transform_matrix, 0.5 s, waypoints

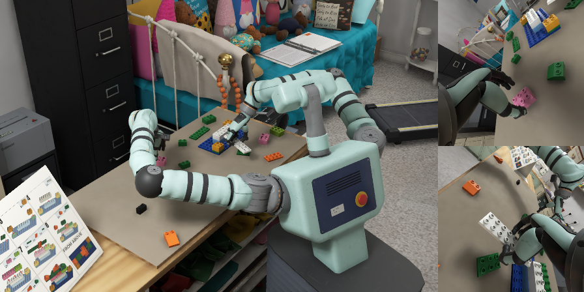R 475 68 66, 0 0 -100, 1 100 0, 16, tips 14 20 91, 15 59 91, 5 38 53. L 589 322 59, 0 0 -100, -73 68 0, 50, tips 13 -8 105, 20 -71 106, 6 -71 105. Base. Camera -896 1015 1092, 72 -46 -53, -54 -84 -1
right matrix: -1.000 0.009 -0.001 0.475 0.009 1.000 -0.001 0.068 0.001 -0.001 -1.000 0.066; gripper: 0.016; thumb: 0.014 0.020 0.091; index: 0.015 0.059 0.091; middle: 0.005 0.038 0.053
left matrix: -0.678 -0.735 0.001 0.589 -0.735 0.678 -0.001 0.322 0.000 -0.001 -1.000 0.059; gripper: 0.050; thumb: 0.013 -0.008 0.105; index: 0.020 -0.071 0.106; middle: 0.006 -0.071 0.105
base: 0.000 0.000 0.000

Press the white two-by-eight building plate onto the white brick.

right matrix: -0.805 0.593 0.009 0.542 0.593 0.805 0.000 0.056 -0.007 0.005 -1.000 0.083; gripper: 0.001; thumb: 0.015 0.035 0.085; index: 0.017 0.044 0.084
left thumb: 0.013 -0.007 0.104; index: 0.021 -0.070 0.106
